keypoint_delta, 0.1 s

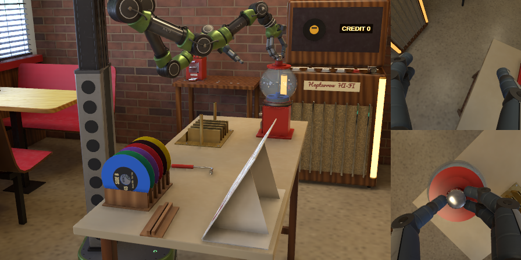R 393 297 2235, 19 94 -28, -82 0 -57, 24, tips 0 -22 145, 12 21 146, -12 18 146. L 241 378 2675, 74 67 8, 11 0 -99, 126, tips 0 74 145, 12 -72 147, -12 -72 147. Base. Camera 690, 0 28 96, 100 2 0

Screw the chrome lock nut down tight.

R484501481512500553545500515t500499500i500501500m500502500 L500500500t500500500i500500500m500500500 B500500500
